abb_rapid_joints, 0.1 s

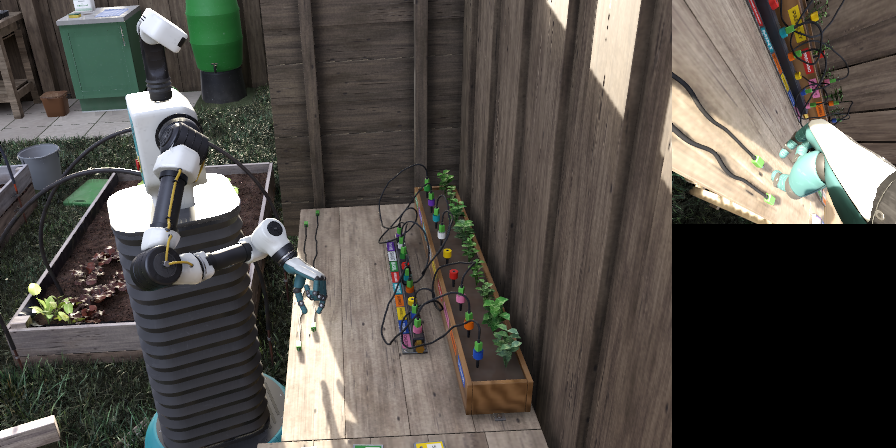R joints -41 43 130 -17 -80 46, 232 -450 60, -20 -49 -85, 93 -38 0, 10, tips 15 29 124, 15 65 126, 7 43 74, -10 40 66, -21 39 60. Torso joints 420. Base. Camera -161 -1841 1066, 29 84 -47, 93 -35 -6
MoveAbsJ [-40.8,42.9,130.0,-16.8,-79.6,46.0], vmax, fine, tool0;
g_MoveTo 10.4;
Set_thumb [14.9,28.9,124.1];
Set_index [15.4,65.1,125.7];
Set_middle [6.6,43.4,74.0];
Set_ring [-9.7,40.1,66.3];
Set_little [-21.0,39.3,59.6];
Set_torso [419.5];
Set_base [0.0,0.0,0.0];

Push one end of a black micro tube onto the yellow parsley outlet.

MoveAbsJ [-39.8,42.0,129.5,-16.9,-79.5,44.9], vmax, fine, tool0;
Set_thumb [14.9,29.0,124.1];
Set_index [15.4,64.9,125.7];
Set_middle [6.6,43.5,74.1];
Set_little [-20.7,39.3,59.8];
Set_base [0.0,0.1,0.0];
